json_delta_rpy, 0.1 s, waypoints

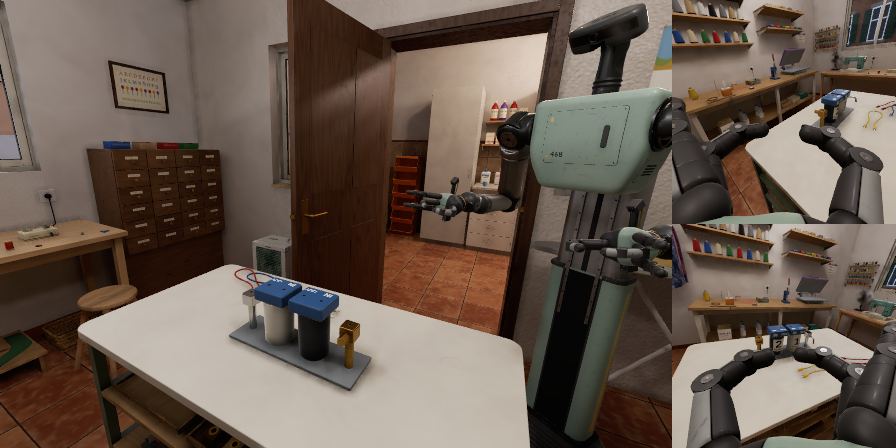R 483 -216 337, 98 18 1, 18 -97 17, 19, tips 0 -19 129, 23 103 129, 0 18 130, -23 103 129. L 481 223 335, 99 -17 0, -17 -97 -17, 31, tips 0 26 129, 23 -103 129, 0 -24 131, -23 -103 129. Base. Camera 1176 505 521, -43 -87 -25, -90 44 2

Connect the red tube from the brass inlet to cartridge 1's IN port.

{"right": {"position": {"x": -0.9, "y": 4.7, "z": 1.2}, "rotation": {"roll": 0.2, "pitch": -0.3, "yaw": -0.2}, "thumb": {"thumb_x": 0.0, "thumb_y": -0.1, "thumb_z": 0.0}, "index": {"index_x": 0.0, "index_y": 0.2, "index_z": 0.4}, "middle": {"middle_x": 0.0, "middle_y": 0.3, "middle_z": 0.8}, "ring": {"ring_x": 0.0, "ring_y": 0.2, "ring_z": 0.4}}, "left": {"position": {"x": -0.8, "y": 4.7, "z": -0.6}, "rotation": {"roll": 0.4, "pitch": -0.3, "yaw": -0.2}, "thumb": {"thumb_x": 0.0, "thumb_y": 0.3, "thumb_z": 0.4}, "index": {"index_x": 0.0, "index_y": -0.8, "index_z": 0.4}, "middle": {"middle_x": 0.0, "middle_y": -0.7, "middle_z": 0.2}, "ring": {"ring_x": 0.0, "ring_y": -0.8, "ring_z": 0.4}}, "base": {"forward": 4.5, "left": -10.0, "turn_left": 0.5}}
